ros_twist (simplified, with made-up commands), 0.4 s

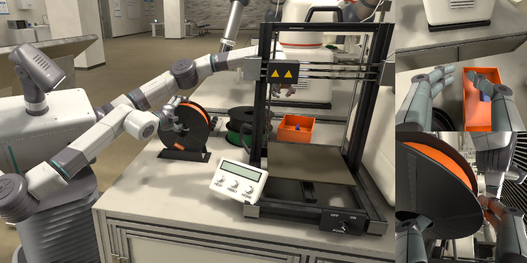R 364 470 188, -41 91 -8, -6 6 100, 65, tips 0 -45 145, 12 38 147, -12 37 147. L 379 981 179, -37 64 -67, 87 50 0, 22, tips 0 20 145, 12 -19 146, -12 -19 147. Camera 1244 -34 529, -78 50 -39, 54 84 0

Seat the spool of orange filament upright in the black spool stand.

right_twist: {linear: {x: -0.002, y: -0.001, z: -0.015}, angular: {x: 0.00, y: 0.00, z: 0.00}}
right_gripper: {position: 0.050}
right_thumb: {thumb_x: 0.000, thumb_y: 0.000, thumb_z: 0.000}
right_index: {index_x: 0.000, index_y: 0.000, index_z: 0.000}
right_middle: {middle_x: 0.000, middle_y: 0.000, middle_z: 0.000}
left_twist: {linear: {x: -0.001, y: -0.001, z: 0.001}, angular: {x: 0.00, y: 0.00, z: 0.00}}
left_gripper: {position: 0.022}
left_thumb: {thumb_x: 0.000, thumb_y: 0.000, thumb_z: 0.000}
left_index: {index_x: 0.000, index_y: 0.000, index_z: 0.000}
left_middle: {middle_x: 0.000, middle_y: 0.000, middle_z: 0.000}
